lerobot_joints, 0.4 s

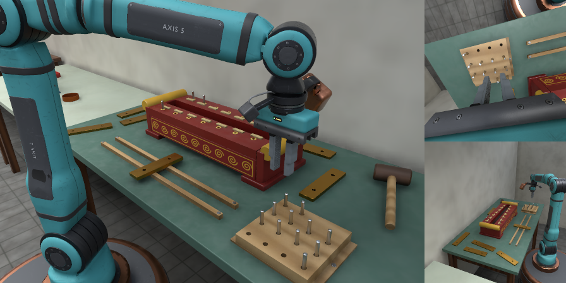R joints 56 -4 105 1 79 -60, 368 -457 949, 1 1 -100, -6 100 1, 22. Camera -94 -809 1280, 57 70 -43, 76 -65 -3
{"j1.pos": 56.4, "j2.pos": -4.1, "j3.pos": 105.2, "j4.pos": 0.6, "j5.pos": 78.9, "j6.pos": -60.0, "grip.pos": 20}

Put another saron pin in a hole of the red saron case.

{"j1.pos": 64.2, "j2.pos": 2.6, "j3.pos": 105.1, "j4.pos": 0.1, "j5.pos": 72.3, "j6.pos": -67.8, "grip.pos": 20}
